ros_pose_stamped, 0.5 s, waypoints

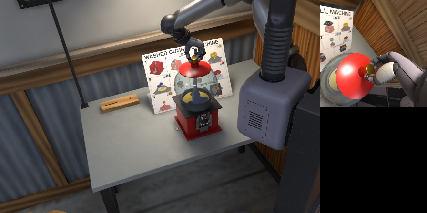R 431 -140 1110, 0 0 -100, -46 -89 0, 20, tips 14 21 104, 21 56 105, 5 52 105, -9 36 47. Base. Camera -234 697 1715, 58 -53 -61, -73 -67 -11
pose: {position: {x: 0.4311, y: -0.1398, z: 1.1096}, orientation: {x: -0.972, y: 0.237, z: -0.001, w: 0.001}}
gripper: {position: 0.0204}
thumb: {thumb_x: 0.0138, thumb_y: 0.0209, thumb_z: 0.1041}
index: {index_x: 0.0206, index_y: 0.0558, index_z: 0.1054}
middle: {middle_x: 0.0048, middle_y: 0.0520, middle_z: 0.1048}
ring: {ring_x: -0.0087, ring_y: 0.0358, ring_z: 0.0473}
base: {forward: 0.0000, left: 0.0000, turn_left: 0.000}

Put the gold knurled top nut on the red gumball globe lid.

pose: {position: {x: 0.4342, y: -0.1403, z: 1.1117}, orientation: {x: -0.987, y: 0.159, z: 0.000, w: 0.001}}
gripper: {position: 0.0256}
thumb: {thumb_x: 0.0134, thumb_y: 0.0174, thumb_z: 0.1044}
index: {index_x: 0.0204, index_y: 0.0595, index_z: 0.1056}
middle: {middle_x: 0.0047, middle_y: 0.0556, middle_z: 0.1052}
ring: {ring_x: -0.0087, ring_y: 0.0358, ring_z: 0.0472}
base: {forward: 0.0001, left: 0.0001, turn_left: 0.000}
